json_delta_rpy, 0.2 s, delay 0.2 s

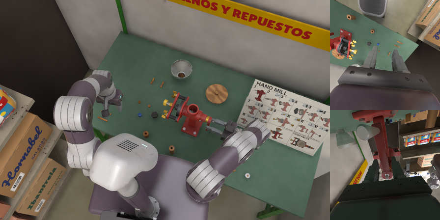R 407 -202 119, 27 96 1, -96 27 -1, 36. L 315 214 383, -1 0 -100, 0 100 0, 42. Base. Camera -156 -129 1515, 39 10 -91, 17 -98 -4

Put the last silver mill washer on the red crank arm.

{"right": {"position": {"x": -3.2, "y": -12.1, "z": -0.1}}}
